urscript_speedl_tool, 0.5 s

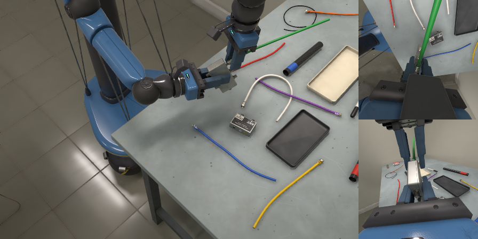R 115 758 665, 95 7 31, 31 -4 -95, 24. L 139 713 675, -8 100 -2, 33 1 -94, 21. Base. Camera 932, -1 83 56, 100 1 0

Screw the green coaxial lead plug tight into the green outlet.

speedl(in_tool([0.000, 0.000, 0.000, 0.00, 0.00, 0.00]), a=5) # right
rq_move(253) # right
speedl(in_tool([-0.001, 0.000, 0.001, 0.03, -0.01, -0.01]), a=5) # left
rq_move(197) # left
set_base([0.000, 0.000, 0.000])
